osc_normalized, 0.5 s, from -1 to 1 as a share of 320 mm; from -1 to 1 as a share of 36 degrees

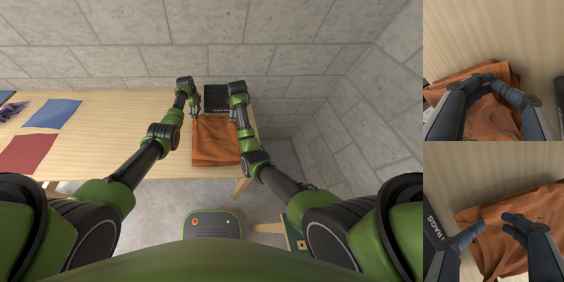R 681 -128 113, -17 -1 -98, -98 11 17, 28, tips 0 -23 146, 12 22 147, -12 22 147. L 726 101 73, -34 -1 -94, 84 -45 -30, 0, tips 0 5 141, 12 -8 145, -12 -7 144. Base. Head 0 58. Camera 105 0 771, 53 0 -85, 0 -100 0

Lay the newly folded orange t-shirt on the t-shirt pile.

[0.039, 0.003, -0.013, -0.001, 0.027, 0.001, 0.58, 0.000, 0.000, 0.000, 0.000, 0.000, 0.000, 0.000, 0.000, 0.000, 0.000, 0.000, 0.000, 0.000, 0.000, 0.000, 1.00, 0.000, 0.000, 0.000, 0.000, 0.000, 0.000, 0.000, 0.000, 0.000, 0.000, 0.000, 0.000, 0.000, 0.000]
